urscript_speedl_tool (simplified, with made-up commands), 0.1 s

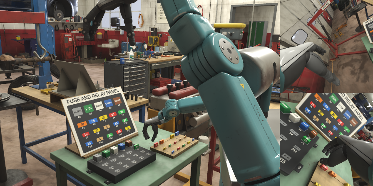R 62 562 1251, -6 100 5, -75 -7 66, 20, tips 15 29 125, 24 64 125, 7 64 125. L -76 31 689, -10 100 2, 98 10 -19, 96, tips 15 12 123, 21 -106 124, 4 -106 125. Base. Camera 639, 0 25 97, 100 -2 0

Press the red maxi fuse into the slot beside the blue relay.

right: speedl(in_tool([-0.107, -0.033, 0.057, 0.00, 0.00, 0.00]), a=5)
right: rq_move(198)
right: set_thumb([0.000, 0.000, 0.000])
right: set_index([0.000, 0.000, 0.000])
right: set_middle([0.000, 0.000, 0.000])
left: speedl(in_tool([0.000, 0.000, 0.000, 0.00, 0.00, 0.00]), a=5)
left: rq_move(0)
left: set_thumb([0.000, 0.000, 0.000])
left: set_index([0.000, 0.000, 0.000])
left: set_middle([0.000, 0.000, 0.000])
set_base([0.000, 0.000, 0.00])
